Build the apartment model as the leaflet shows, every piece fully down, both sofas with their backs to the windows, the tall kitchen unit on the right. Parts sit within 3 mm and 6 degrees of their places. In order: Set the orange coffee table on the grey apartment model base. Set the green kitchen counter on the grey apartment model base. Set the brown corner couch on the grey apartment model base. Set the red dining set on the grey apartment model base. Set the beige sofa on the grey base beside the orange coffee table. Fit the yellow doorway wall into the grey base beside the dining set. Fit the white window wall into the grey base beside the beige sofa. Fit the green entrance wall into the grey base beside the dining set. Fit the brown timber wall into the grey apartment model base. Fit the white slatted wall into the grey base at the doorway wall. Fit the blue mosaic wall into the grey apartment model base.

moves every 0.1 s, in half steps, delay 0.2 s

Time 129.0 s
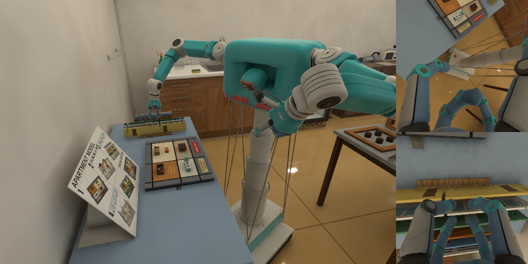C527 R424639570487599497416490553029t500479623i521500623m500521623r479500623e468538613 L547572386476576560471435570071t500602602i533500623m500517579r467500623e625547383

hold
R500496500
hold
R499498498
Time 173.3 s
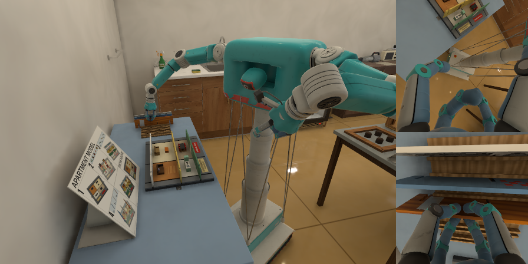C527 R409653598486599497584510447008t500489622i511500622m500511623r489500622e472555615 L547572386476576560471435570071t500602602i533500623m500517579r467500623e625547383

Rt500505498i494500497m500494497r507500497
Rt500504498
hold
R503488501i495500498r506500497
R503472501m500495498
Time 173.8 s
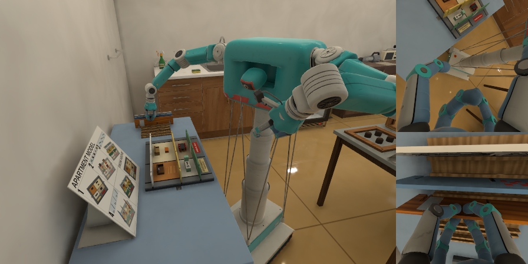C527 R409653598486599497584510447008t500489623i511500622m500511622r489500623e472555615 L547572386476576560471435570071t500602602i533500623m500517579r467500623e625547383

R503452496t500503498
R506432490i495499498m500496498r505499498
R517422471499500498500i496499498
R530424449i495499497
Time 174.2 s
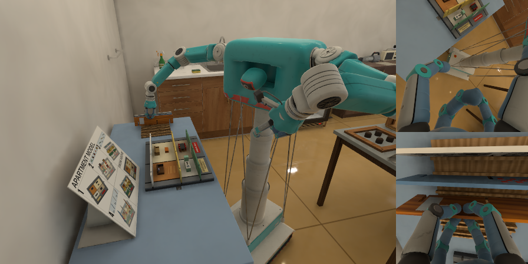C527 R410646598486599497584510447009t500489622i511500622m500511623r489500623e472547618 L547572386476576560471435570071t500602602i533500623m500517579r467500623e625547383

R540436428t500504498i494499497m500494497r506499497
R547454416i494499497r507499496
R551470410t500505498i493499497m500493497r508499496
R553482406i493499496m500493496r507499496
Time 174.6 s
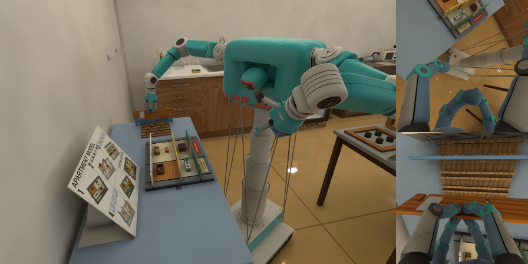C527 R417632586487599497585510447009t500489622i511500622m500511623r489500623e473535619 L547572386476576560471435570071t500602602i533500623m500517579r467500623e625547383

R553490406500502500500i493499496r507499496
R553496406i493499497r507499497
R554496403t500504498i494499497m500494497r506499497
R554498403497502499500
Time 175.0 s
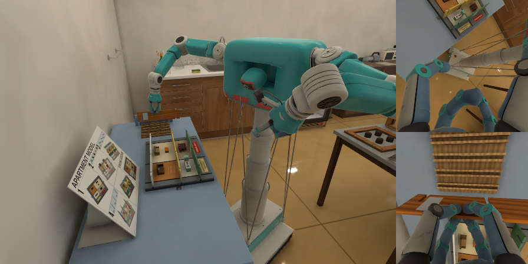C527 R428629565487599497584510447008t500489622i511500622m500511622r490500622e471538616 L547572386476576560471435570071t500602602i533500623m500517579r467500623e625547383

R553498409
R549498415i495499497m500495497r506499497e476544461
R541506430i495499497r506499497e478540462
R528518453i495499497r506499497e486540467
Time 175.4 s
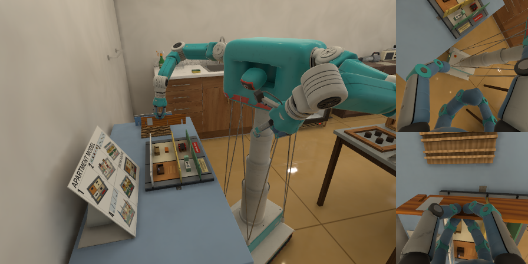C527 R439628545487599497584509446008t500489622i511500622m500511622r489500622e466547609 L547572386476576560471435570071t500602602i533500623m500517579r467500623e625547383

R516520474i494499497r506499497e492528479
R507510492t500505498i493499497m500494497r507499496
Ri493499497m500493497r508499496
Ri493499497r508499496
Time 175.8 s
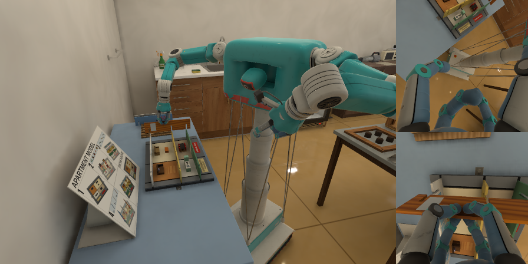C527 R445632536487599497584509446008t500489622i511500622m500511622r489500622e464553605 L547572386476576560471435570071t500602602i533500623m500517579r467500623e625547383

Ri493499497m500494497r507499497
Rt500504498i494499497r506499497
Rt500503498i495499497m500496498r505499497
R502498504i496499498m500497499r505499498
